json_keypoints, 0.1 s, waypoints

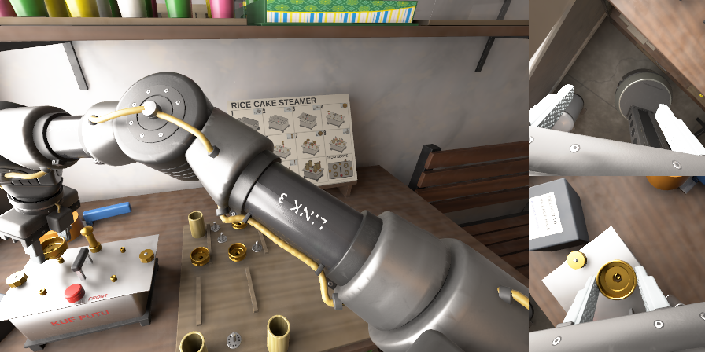R 652 108 162, 22 22 -95, 71 -70 0, 49. L 361 396 281, 0 0 -100, 10 -99 0, 110. Base. Head -34 32. Camera 124 -50 541, 70 -48 -52, -56 -83 0
{"right": {"points": [626.1, 81.7, 275.9, 627.6, 132.1, 161.7, 676.5, 84.1, 161.7]}, "left": {"points": [361.3, 396.1, 401.0, 367.7, 331.4, 281.0, 354.1, 460.7, 281.0]}, "base": [0.0, 0.0, 0.000], "head": [-0.600, 0.553]}

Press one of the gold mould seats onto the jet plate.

{"right": {"points": [626.1, 81.1, 276.5, 631.2, 128.0, 162.4, 672.9, 86.9, 162.3]}, "left": {"points": [360.9, 395.4, 401.0, 367.0, 331.0, 280.9, 354.7, 460.4, 281.2]}, "head": [-0.591, 0.556]}
